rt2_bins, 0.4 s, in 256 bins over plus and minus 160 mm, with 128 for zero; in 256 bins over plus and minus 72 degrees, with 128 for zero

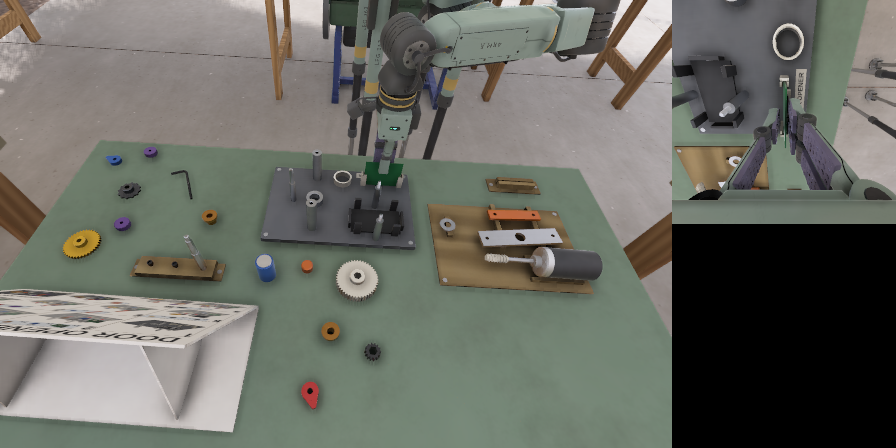R 625 -236 920, 0 1 -100, -98 18 0, 11. Base. Camera 1137 -429 1411, -59 11 -80, 14 99 4

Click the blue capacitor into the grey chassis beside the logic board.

0 128 128 157 128 128 128 232 128 128 128
